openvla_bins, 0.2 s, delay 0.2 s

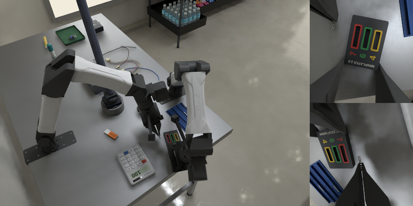R 13 123 917, 26 62 74, -93 36 2, 3. L 85 175 897, -19 37 91, 96 -12 25, 60. Camera 814, 0 -65 -76

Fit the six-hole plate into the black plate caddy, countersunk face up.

138 128 129 128 123 125 0 128 127 129 128 123 122 193
